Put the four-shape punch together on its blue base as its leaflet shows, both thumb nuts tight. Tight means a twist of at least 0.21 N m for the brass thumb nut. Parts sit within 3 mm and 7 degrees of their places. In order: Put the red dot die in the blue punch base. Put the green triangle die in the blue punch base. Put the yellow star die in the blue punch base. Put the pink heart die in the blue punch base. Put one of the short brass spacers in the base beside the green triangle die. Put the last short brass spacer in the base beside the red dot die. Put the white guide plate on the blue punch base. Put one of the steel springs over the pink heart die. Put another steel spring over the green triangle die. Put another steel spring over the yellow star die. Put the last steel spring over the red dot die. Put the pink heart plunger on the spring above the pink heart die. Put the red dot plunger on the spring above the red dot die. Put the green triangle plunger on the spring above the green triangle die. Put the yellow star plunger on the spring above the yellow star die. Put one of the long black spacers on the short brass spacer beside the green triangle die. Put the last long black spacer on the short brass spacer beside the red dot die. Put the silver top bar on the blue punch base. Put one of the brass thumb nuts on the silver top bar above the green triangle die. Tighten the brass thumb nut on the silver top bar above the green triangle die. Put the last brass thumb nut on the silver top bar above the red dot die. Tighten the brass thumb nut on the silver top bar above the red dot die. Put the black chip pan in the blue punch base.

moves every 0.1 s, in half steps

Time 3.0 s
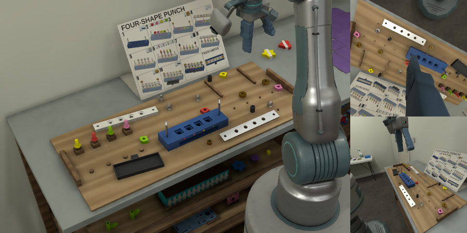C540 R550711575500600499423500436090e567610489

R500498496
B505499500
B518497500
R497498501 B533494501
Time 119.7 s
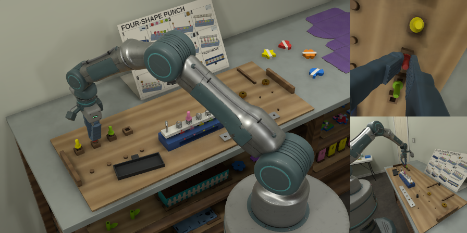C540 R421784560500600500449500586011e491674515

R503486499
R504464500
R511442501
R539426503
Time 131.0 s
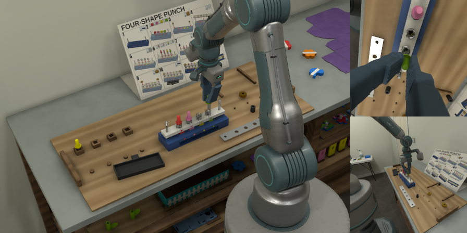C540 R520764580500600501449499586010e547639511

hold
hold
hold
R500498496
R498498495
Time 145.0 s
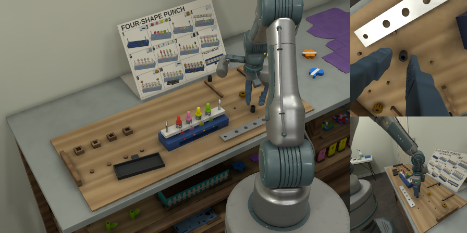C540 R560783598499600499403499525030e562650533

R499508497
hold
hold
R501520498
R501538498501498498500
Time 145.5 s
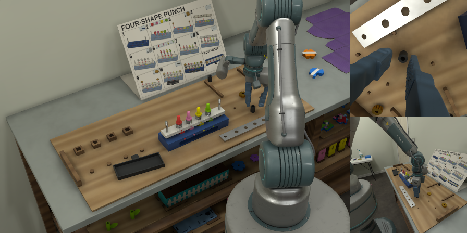C540 R560786598500600500403500525030e561651534

R503540499
R501524498500500500470
R502510496
R502500496502500501500
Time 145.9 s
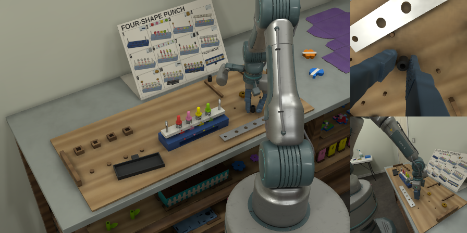C540 R560792599500600499403500525017e561655538

hold
hold
R499494497
R499486497
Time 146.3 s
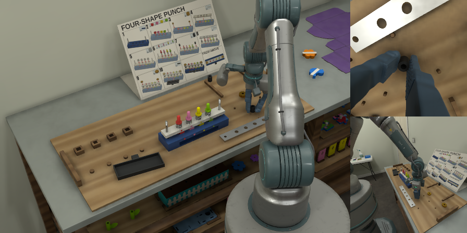C540 R560792598500600500403500524016e561654538

R499460497
R497432496500502500500
R483402490500510500500
R462388482500520500500
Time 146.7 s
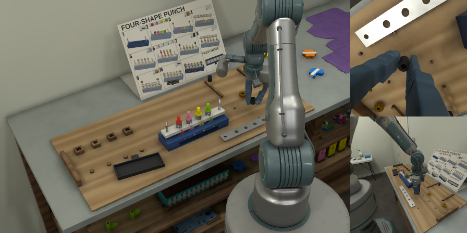C540 R559780598500600500404500527016e561648530

R425404467499540502500
R395436455498554504500
R386462450501554503500
R397474455501546503500
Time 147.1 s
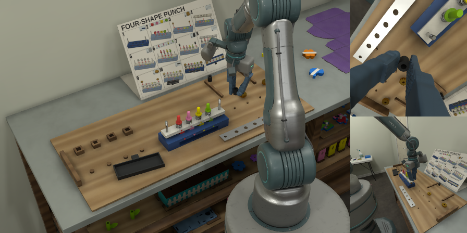C540 R543766592500600501416499554016e554640517

R425488467500532504500
R452500479498518504500
R478504490499508502500
hold
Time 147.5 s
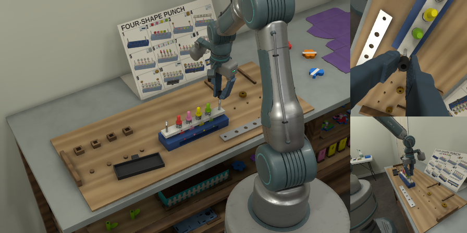C540 R529764586499600501428498570016e550639514

hold
hold
R499504497
R497508496
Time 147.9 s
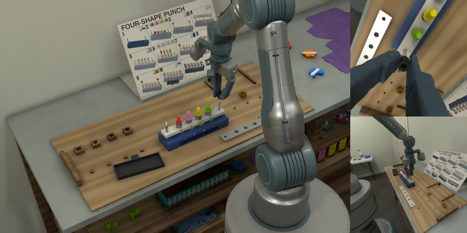C540 R529764586499600501428498570016e550640514

R497508496
R500506496
R502504496
R501504498
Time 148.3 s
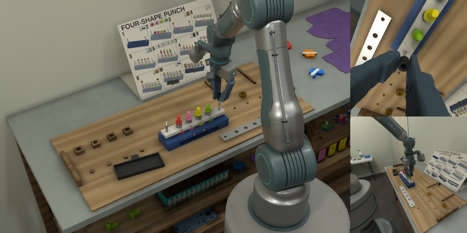C540 R529766586499600501428498570016e550640515

hold
hold
hold
R500508496
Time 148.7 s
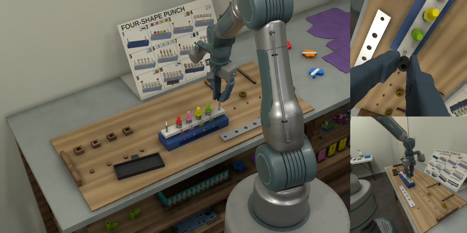C540 R529767586499600501428498570016e550640516

R500520496
R499534497
R501538498
R502534496500500500500
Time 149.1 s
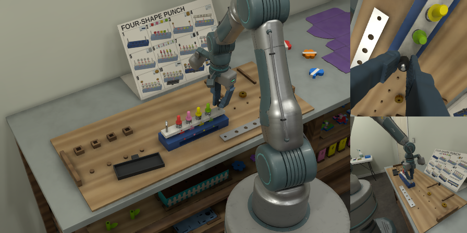C540 R529773586499600501428498570016e549642520

R500524496
R499514497
R499508497500500500510
hold
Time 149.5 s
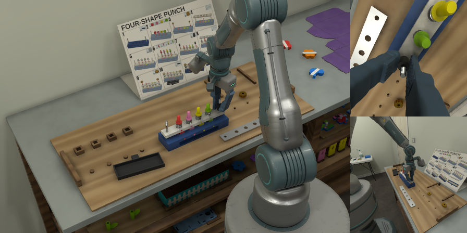C540 R529778586499600501428498570016e548644522

hold
hold
hold
hold
R498492499
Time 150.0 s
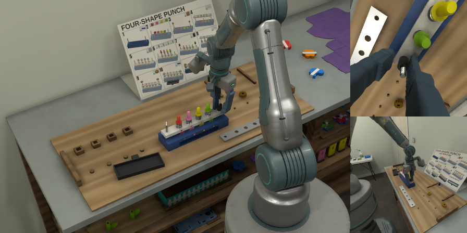C540 R529778586499600501428498570027e548644522

R498472499
R500448500500498500500
R500422509500486500500
R500412524501468498497
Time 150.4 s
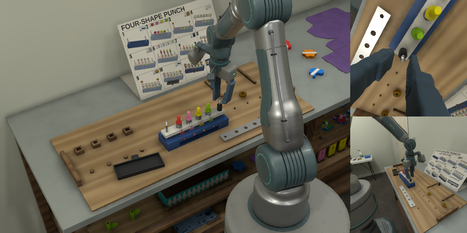C540 R529766588499600501424498565027e549641517

R498444550501438498500
R498486570498414499500
R500516575498402499500
R500522569501400498500
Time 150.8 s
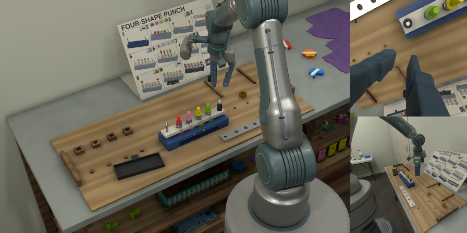C540 R528763602499600499400499508024e549645524

R500522560503402499500
R499520557502402501500
R500520555500400500500
R500520555501400498500
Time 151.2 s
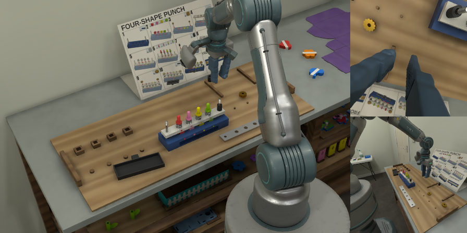C540 R528768615499600498420498440024e548653535

R498520555503400499500
R498520555503400499500
R499520557503402499500
R499520557503402499500
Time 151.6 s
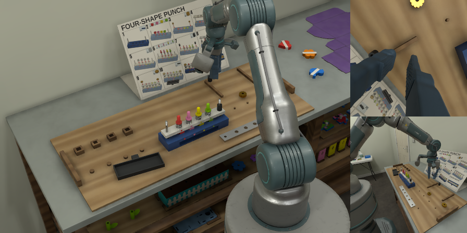C540 R528773627500600499480499402024e546662544

R498522559502400501500
R498522564503400499500
R499526568503402499500
R499530568503408499500
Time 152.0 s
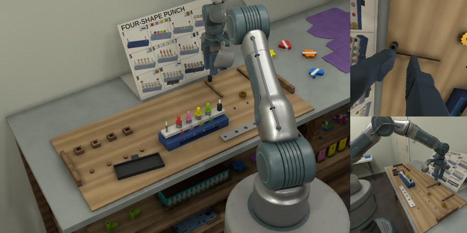C540 R528779641500600499550499413024e546675554

R500534551503432499500
R500532529503458499500
R499518511502480501500
hold
